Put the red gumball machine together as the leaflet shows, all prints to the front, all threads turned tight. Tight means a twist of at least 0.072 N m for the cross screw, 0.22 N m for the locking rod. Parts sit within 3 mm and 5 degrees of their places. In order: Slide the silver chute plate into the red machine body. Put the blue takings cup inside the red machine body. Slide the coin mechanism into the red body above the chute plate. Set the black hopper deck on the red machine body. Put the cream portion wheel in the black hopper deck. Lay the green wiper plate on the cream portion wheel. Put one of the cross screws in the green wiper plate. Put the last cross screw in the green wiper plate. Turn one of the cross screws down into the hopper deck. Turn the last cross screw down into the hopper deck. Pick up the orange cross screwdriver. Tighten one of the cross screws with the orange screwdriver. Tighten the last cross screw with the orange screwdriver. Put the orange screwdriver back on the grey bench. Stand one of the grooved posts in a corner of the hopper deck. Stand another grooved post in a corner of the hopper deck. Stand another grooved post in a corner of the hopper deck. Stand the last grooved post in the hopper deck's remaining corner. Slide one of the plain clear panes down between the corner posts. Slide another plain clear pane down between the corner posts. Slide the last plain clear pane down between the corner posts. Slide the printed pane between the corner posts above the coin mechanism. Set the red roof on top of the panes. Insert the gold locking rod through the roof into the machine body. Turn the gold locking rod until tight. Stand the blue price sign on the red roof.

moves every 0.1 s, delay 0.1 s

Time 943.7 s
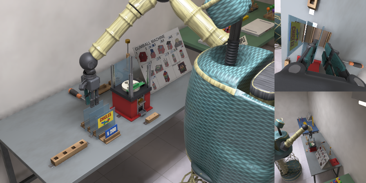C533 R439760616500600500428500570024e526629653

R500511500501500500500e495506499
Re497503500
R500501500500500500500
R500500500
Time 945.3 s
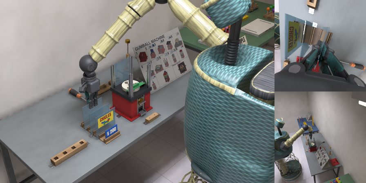C533 R439760616500600500428500570003e527628653

R500449499e520479502
R500447500
R501447502
R504448503500502499500
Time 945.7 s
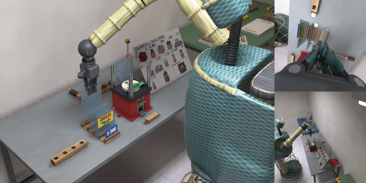C533 R439738616500600501428499570003e536618653

R510449507500510500500e526477500
R515451512500519500500
R519453516499523500500
R520455517500524499500
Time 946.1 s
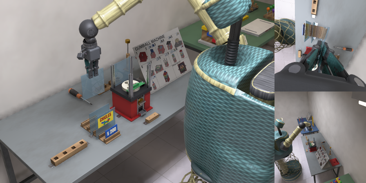C533 R443716619499600501440499580003e548607652

R521456519500524499500
R523458520500525499500e535477494
R528465524500526499500e537479497
R533474529500526500500
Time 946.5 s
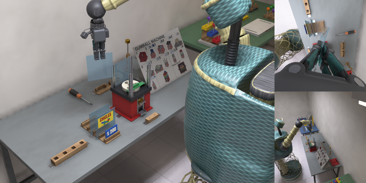C533 R453696627500600500473500596003e564595649

R537484532500526500500
R540493534500525499500
R540497535501524499500e537488500
R539499535501524499500
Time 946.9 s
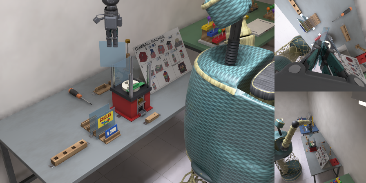C533 R469688641499600500512500599003e581587648

R540499535500524499500
R541499535500524499500
R540499534501524499500
R536499531501522500500e528494495
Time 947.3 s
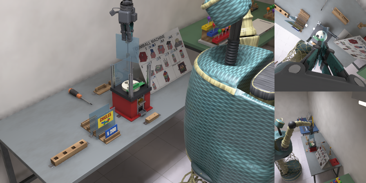C533 R487688656500600499547501588003e597583647

R528503524501517500500e521497498
R520508517500512499500
R510513510500507499500
R503514503
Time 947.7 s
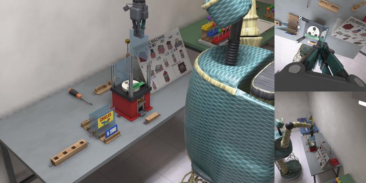C533 R500689668500600500568501573003e607581646

R500509500
R500502500
hold
R499499499
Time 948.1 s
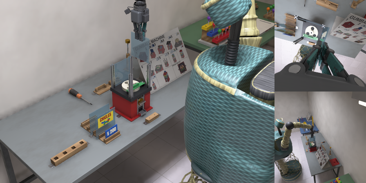C533 R500693669500600500570500571003e606581647

R499500499
hold
hold
hold
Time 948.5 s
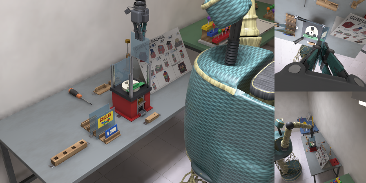C533 R500693668500600500570500571003e606581646

hold
hold
R499499498503500501500
R499498496505500502500
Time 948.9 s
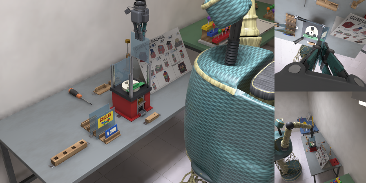C533 R500693668500600501570500571003e606581646

R499499496504500501500
R500501498
R500504501
R500505501
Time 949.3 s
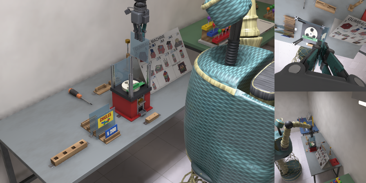C533 R500693668498600505570497571003e605579642

R502503498
R502501496
hold
R500501500
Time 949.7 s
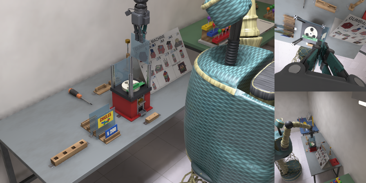C533 R501694667498600505570497571003e605579642

R499503501499500499500
R498503501498500498500
R497503502498500498500
R497503503498500498500
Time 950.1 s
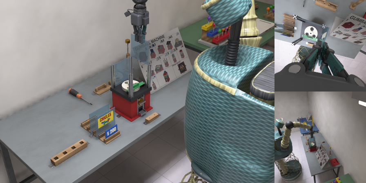C533 R500696667500600503570498571003e604580644

R498502502
hold
hold
hold
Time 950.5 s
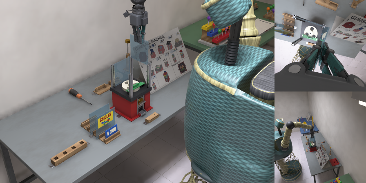C533 R499697668502600502570498571003e602581645

R500510500
R500521500e491504507
R499531500e487507509
R500538500e482508509
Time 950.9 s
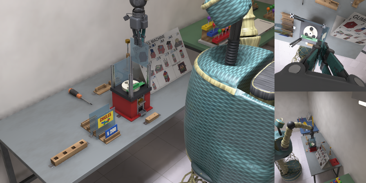C533 R499703668502600502570498571003e600582647

R500541500e479508508
R500540500e478508508
R500537500e478509506
R500533500e480508505
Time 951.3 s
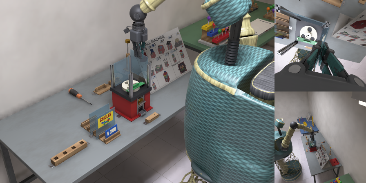C533 R499721668502600501570498572003e591586651

R500524500e485506503
R499513500e490503500
R499505500e495501498
hold
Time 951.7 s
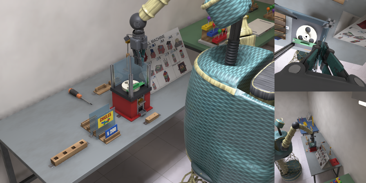C533 R499730668502600501570498572003e584589653

hold
hold
R499501501501500501518
R499498501
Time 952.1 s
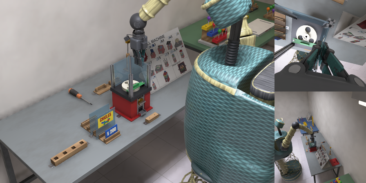C533 R499730668502600501570498572003e584589653

R499488501
R499477499500500500531
R497472495500498500500
R493473492500496500500
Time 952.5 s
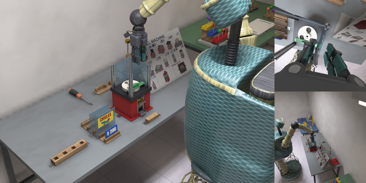C533 R499723668501600502570498572047e587587652

R484483482500489500500e500499499
R476493472500482500500e489504503
R470499465500478500500e480507502
R466501460499476500500e474509502
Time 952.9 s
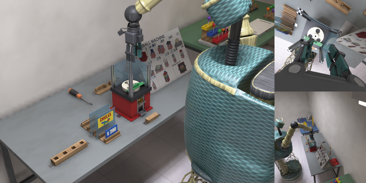C533 R491717659501600502554498584050e587586650

R465500459499475500500e472510501
R464500459500475500500e471511501
R464502458499474500500
R464505459499474501500
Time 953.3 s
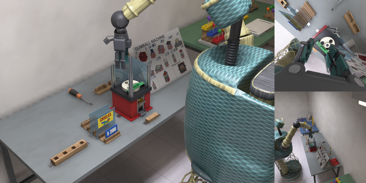C533 R475717641501600502518497598050e575591650

R467514461499474501500
R470523463499473500500
R473533469499473500500e461528507
R476541474499474500500
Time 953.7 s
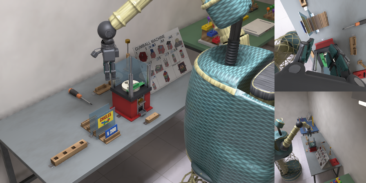C533 R461724624501600502477498597050e559598650

R479544476499474501500
R480544476499475501500
R481540477499477500500
R483536481499480500500e470530502
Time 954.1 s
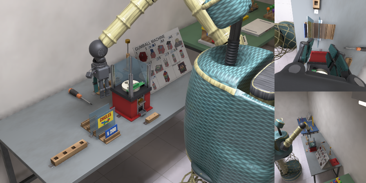C533 R451743613501600501442500581050e542612651

R489528488500487501500e479522502
R496519494500493501500e488512500
R499508497e496505500
R500502499
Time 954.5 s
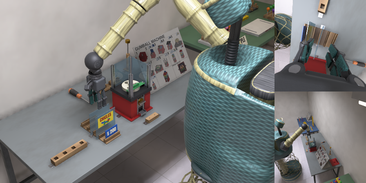C533 R447754608501600500428500570050e531622652

hold
hold
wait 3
R500500501
hold
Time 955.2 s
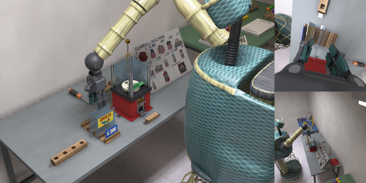C533 R447754608500600500428500570050e531622652

hold
hold
R501507499500500500474
R502514497
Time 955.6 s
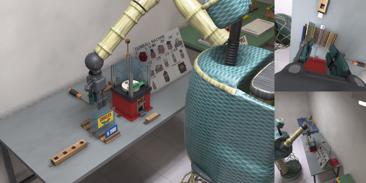C533 R447754608500600500428500570050e531622652

R501518497
R501519499
R501516500
R500511500
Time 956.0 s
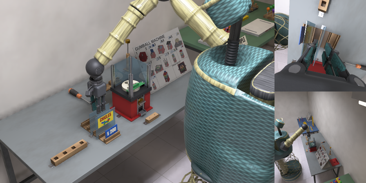C533 R448763607500600500428500570024e528625650

R500505500
hold
hold
R500500500500500500476
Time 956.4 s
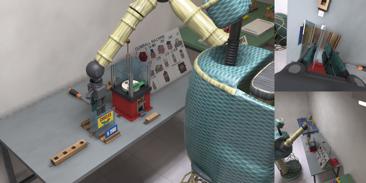C533 R448765607500600500428500570024e527626650

hold
hold
hold
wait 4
R500489499
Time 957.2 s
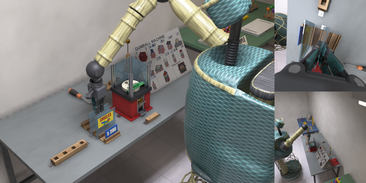C533 R448765607500600500428500570003e527627650

R500477499
R501464500e517484505
R501456500e521482507
R500451500500500500500e522480505
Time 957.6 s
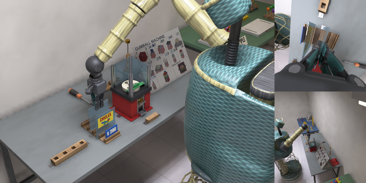C533 R448755607500600500428500570003e531622651

R499449500e522479503
R501449501e522480502
R503450503500502499500e523481502
R506453507500512500500e525478498
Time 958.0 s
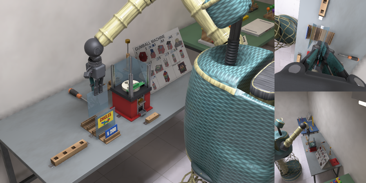C533 R448733608500600501428499570003e541613652

R509456512500523500500
R512456516500530500500
R515456520500534500500
R516456521500535500500
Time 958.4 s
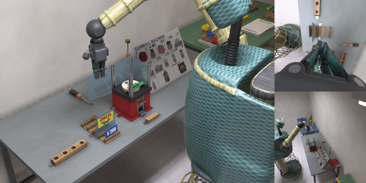C533 R453710614499600500459499591003e558598648

R517457522500535499500e533475486
R519462525500536499500e533477486
R521469529500537500500e533478485
R525478533500536500500e532481486
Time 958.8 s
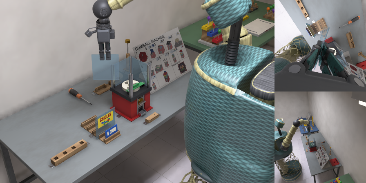C533 R460695623500600500506500600003e569589643

R528487535501535499500e529484487
R526494533501532499500
R522498529500526499500
R515503519500517499500
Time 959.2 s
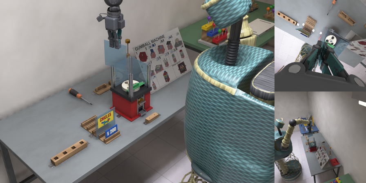C533 R471688638499600500556500583003e582582638

R509508511501509500500
R503512505501504500500
R501513501
R500508500
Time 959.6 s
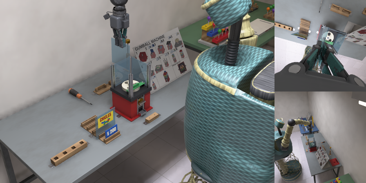C533 R476691644500600500570500572003e584581636

R500502500
R500499499
hold
hold
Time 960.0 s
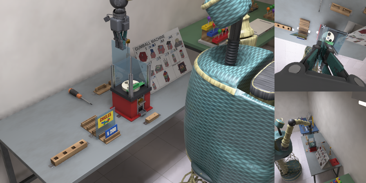C533 R476693644500600500570500572003e584581636

hold
hold
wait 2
R501500497502500501500
R502499496504500502500
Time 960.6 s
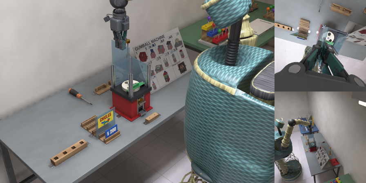C533 R476693644500600500570500572003e583581636

R502499496503500502500
R501501498
R500504500
R500505500
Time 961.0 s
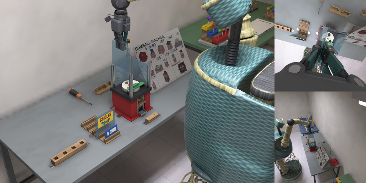C533 R477693642497600504570499572003e584580633

R501503498
R502501497
R502501498
hold
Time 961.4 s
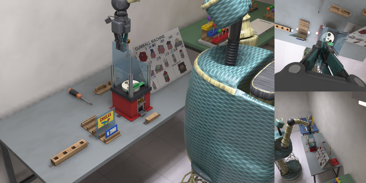C533 R477695642498600504570499572003e584580633

R499502501500500499500
R498503502499500498500
R497504502498500498500
R496503503498500498500e494506511
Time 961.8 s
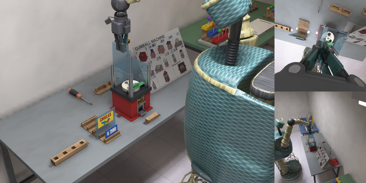C533 R477696642499600503570498572003e583580633

R498502502
hold
hold
hold
